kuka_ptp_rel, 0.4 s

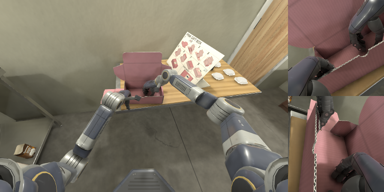R joints 18 68 -76 51 85 -55 -37, 626 -34 789, 0 0 -100, 49 87 0, 25, tips 15 27 124, 21 67 125, 4 67 125, -13 67 122, -27 69 109. L joints 29 27 -55 103 6 -77 36, 530 94 822, 12 -13 -98, -99 -3 -12, 70, tips 15 -4 125, 21 -89 125, 4 -89 125, -13 -90 121, -27 -91 108. Torso joints 507. Base. Head 0 49. Camera 109 0 1366, 66 0 -75, 0 -100 0

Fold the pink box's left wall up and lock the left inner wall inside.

R: GRIP(23.8)
R: SET_thumb({thumb_x 0.5, thumb_y -1.0, thumb_z 0.0})
L: PTP_REL {A1 -0.22, A2 3.55, A3 1.19, A4 -1.63, A5 -0.34, A6 0.88, A7 -1.20}
L: GRIP(75.0)
L: SET_thumb({thumb_x -0.1, thumb_y 3.9, thumb_z 0.0})
L: SET_index({index_x 0.1, index_y -5.3, index_z -0.1})
L: SET_middle({middle_x 0.0, middle_y -4.9, middle_z 1.0})
L: SET_ring({ring_x 0.0, ring_y -4.8, ring_z 0.0})
L: SET_little({little_x 0.1, little_y -3.6, little_z -1.9})
